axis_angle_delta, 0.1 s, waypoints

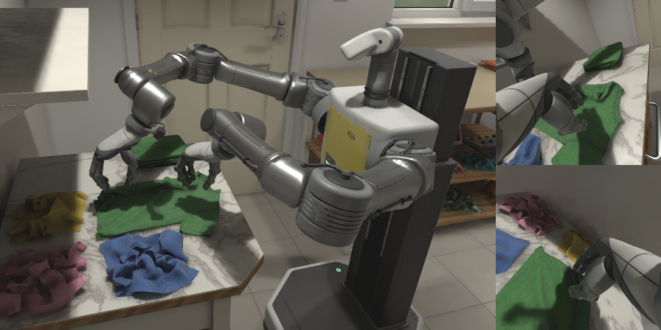R 733 -43 878, 0 0 -100, 100 0 0, 35, tips 14 25 134, 25 76 136, 7 76 135, -11 77 131. L 532 -14 873, 7 -15 -99, -70 70 -16, 30, tips 15 -28 134, 25 -73 135, 6 -74 135, -11 -74 132. Base. Camera 739 922 1457, -30 -82 -49, -95 31 5

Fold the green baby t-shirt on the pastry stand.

right position: 0.4 0.8 0.0; gripper: 3.5; thumb: 0.0 0.0 0.0; index: 0.0 0.0 0.0; middle: 0.0 0.0 0.0; ring: 0.0 0.0 0.0
left position: 0.0 1.0 0.2; gripper: 3.1; thumb: 0.0 0.2 0.0; index: 0.0 -0.1 0.0; middle: 0.0 0.0 0.0; ring: 0.0 -0.2 0.0
base: 0.0 0.0 0.0
